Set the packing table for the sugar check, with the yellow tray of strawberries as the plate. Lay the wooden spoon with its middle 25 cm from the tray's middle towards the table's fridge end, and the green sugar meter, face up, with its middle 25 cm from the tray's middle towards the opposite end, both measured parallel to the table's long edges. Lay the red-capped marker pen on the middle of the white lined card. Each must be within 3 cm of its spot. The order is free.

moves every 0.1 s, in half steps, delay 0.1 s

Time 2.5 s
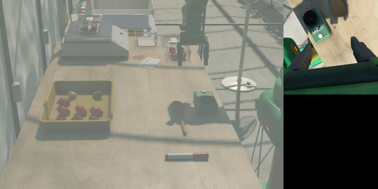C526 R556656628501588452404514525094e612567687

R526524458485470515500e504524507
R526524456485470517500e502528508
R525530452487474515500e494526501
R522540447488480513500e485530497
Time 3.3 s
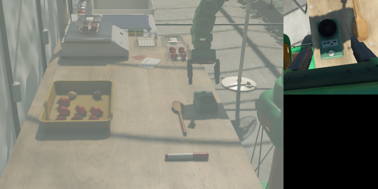C526 R565666613502580440400500497094e610576688

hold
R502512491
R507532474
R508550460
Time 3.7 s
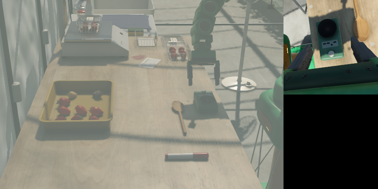C526 R565670610502580440400500497094e607578687

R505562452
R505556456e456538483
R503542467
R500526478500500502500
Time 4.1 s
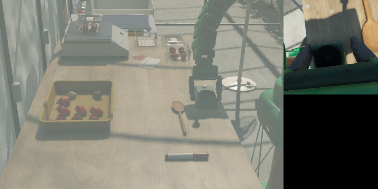C526 R567681602503580440400501496094e599584683

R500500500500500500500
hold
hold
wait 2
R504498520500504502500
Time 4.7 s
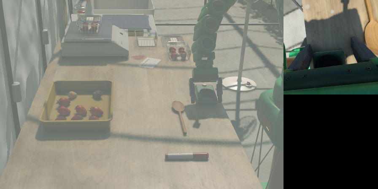C526 R567681602503580441400501496094e599584683

R511500543501506504500
R509504553
R505510554500502500500
R502512538
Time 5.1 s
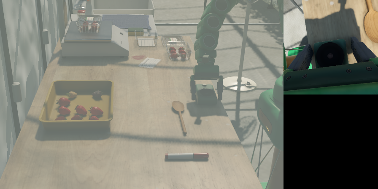C526 R568682611500580441400499500094e606586691

R502512522500500500500e502504512
Re498498502
hold
R500500500
